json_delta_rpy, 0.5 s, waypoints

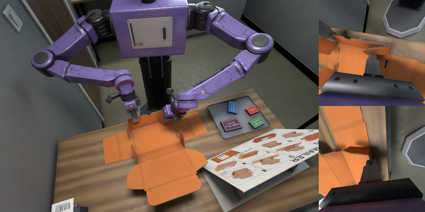R 431 -104 897, 36 10 -93, -90 -24 -37, 2. L 435 40 884, -13 -44 -89, -24 88 -40, 0. Base. Camera 839 37 1579, -57 -2 -82, 3 100 -5

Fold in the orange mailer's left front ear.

{"right": {"position": {"x": 0.1, "y": 0.1, "z": -0.3}, "rotation": {"roll": -0.1, "pitch": 0.0, "yaw": 0.0}, "grip": 0.00}, "left": {"position": {"x": 11.7, "y": 42.7, "z": 25.9}, "rotation": {"roll": -0.1, "pitch": -0.1, "yaw": 0.1}}}
